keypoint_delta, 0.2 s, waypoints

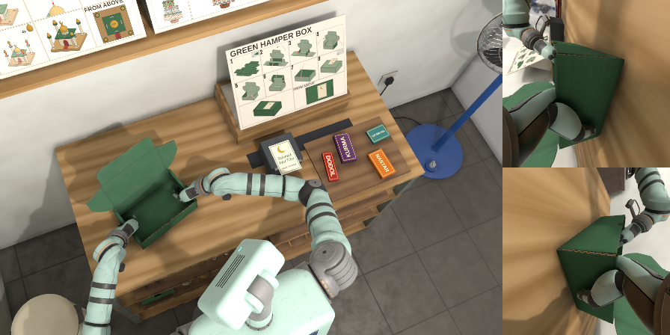R -142 1579 585, -35 77 53, -79 6 -61, 3, tips 9 30 103, 16 46 103, 2 46 104. L -323 1578 464, -42 79 45, -74 -1 -67, 5, tips 8 -28 103, 17 -45 103, 4 -45 105. Base. Camera 1604, 5 92 39, 100 -6 0

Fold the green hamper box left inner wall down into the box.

R503509501492495501499495506t510536479i501482490m502488494 L499513496503495512497495505t507475490i499509496m500508496 B500500500
